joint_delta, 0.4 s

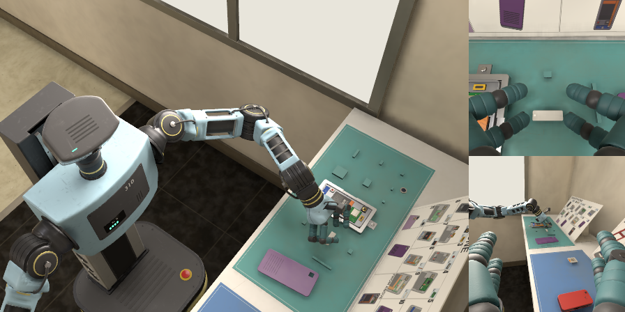R joints 23 57 31 98 -43 93 -132, 392 -336 289, 27 96 -7, 96 -26 10, 112, tips 19 -66 131, 19 66 131, -19 66 131, -19 -66 131. L joints 53 56 -40 105 -129 77 -56, 612 303 46, 67 -1 -74, -2 -100 0, 36, tips 19 26 111, 19 -26 111, -19 -26 111, -19 26 111. Torso joints 521. Base. Camera 763 -325 1290, -36 45 -82, 80 59 -3

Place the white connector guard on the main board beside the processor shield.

L497498498499497495501499t500501500i500499500m500500500r500501500 B500500500
